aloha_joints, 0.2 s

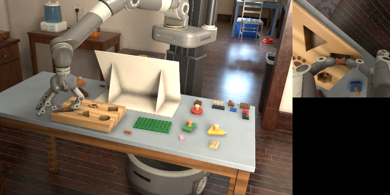R joints 1 73 -9 53 -7 64 6, 781 -70 46, 0 0 -100, 83 -55 0, 28, tips 0 -28 158, 30 113 167, 0 23 160, -30 116 164. Torso joints 819. Camera 1524 977 677, -72 -57 -41, -64 77 5
[0.024, 1.281, -0.160, 0.918, -0.115, 1.115, 0.104, 0.18, 0.000, -0.028, 0.158, 0.030, 0.113, 0.167, 0.000, 0.023, 0.160, -0.030, 0.116, 0.164, 0.819]

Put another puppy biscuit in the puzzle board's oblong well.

[0.025, 1.280, -0.159, 0.919, -0.114, 1.114, 0.103, 0.16, 0.000, -0.027, 0.157, 0.030, 0.117, 0.163, 0.000, 0.022, 0.159, -0.030, 0.116, 0.164, 0.819]
